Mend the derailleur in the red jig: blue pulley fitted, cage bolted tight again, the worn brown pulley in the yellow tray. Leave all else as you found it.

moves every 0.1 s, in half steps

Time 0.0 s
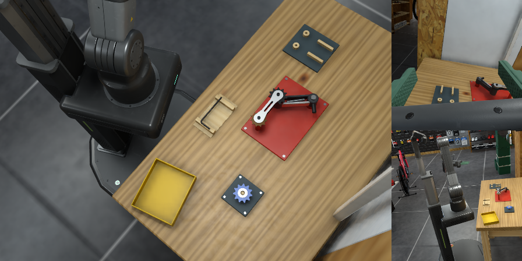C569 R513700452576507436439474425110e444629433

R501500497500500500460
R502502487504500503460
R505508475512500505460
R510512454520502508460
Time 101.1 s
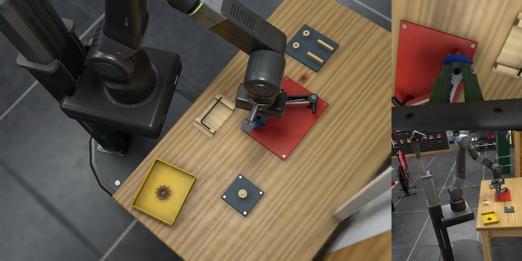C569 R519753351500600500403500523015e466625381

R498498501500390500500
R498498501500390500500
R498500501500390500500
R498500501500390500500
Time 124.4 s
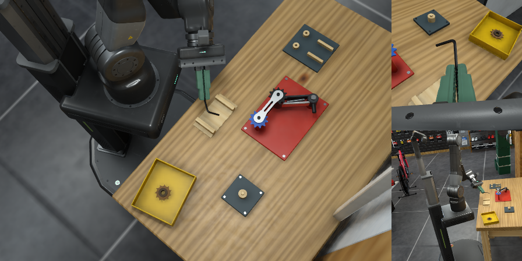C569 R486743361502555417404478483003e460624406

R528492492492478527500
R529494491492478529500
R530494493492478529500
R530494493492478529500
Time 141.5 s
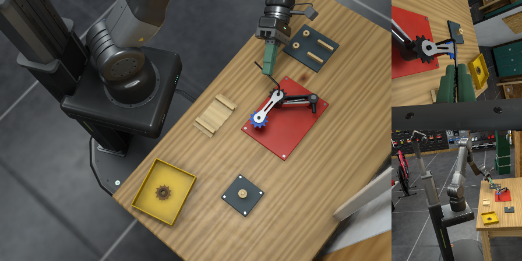C569 R524741375479539410455415473003e490641418

R467492488499514467500
R461498486500516466500
R460500487502516465500
R460502487502516465500
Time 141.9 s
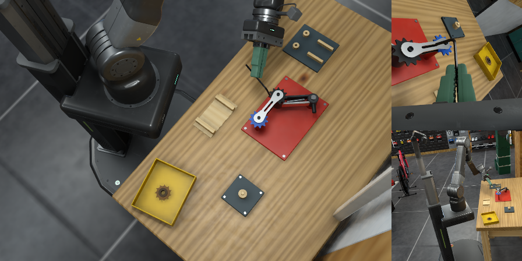C569 R517740372480544413432429480003e483636415

R459502486500516466500
R459502486501516468500
R460502487501516468500
R458502488501518468500
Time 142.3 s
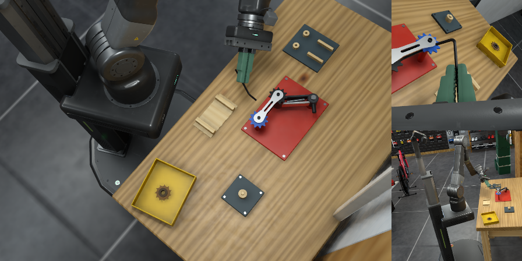C569 R508741370482550415414449489003e477632412

R458500488501518468500
R460500487503518467500
R460502487503520467500
R462504488501520468500
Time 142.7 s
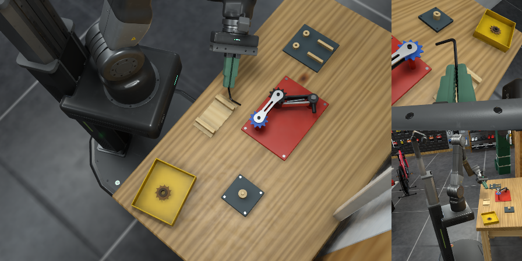C569 R499741367483555418404473502003e469627409

R465506489501520468500
R466508491502520470500
R469512492502520470500
R476518492502520470500
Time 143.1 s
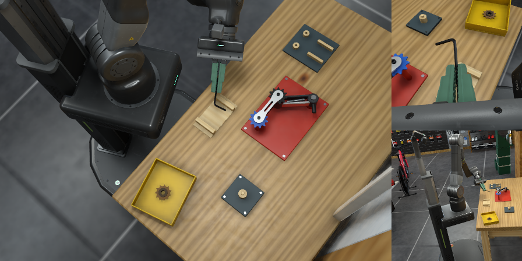C569 R492744365485560421401497516003e464625406

R480522492504522469500
R484526495504522469500
R487530496503522471500
R492534497503522471500
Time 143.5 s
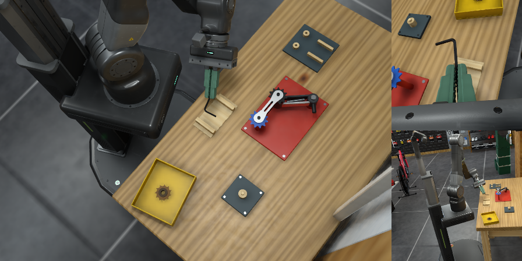C569 R488749364487565425407519533003e465626406

R495536498503524471500
R498538501505524470500
R498540501505524470500
R497540499504522473500
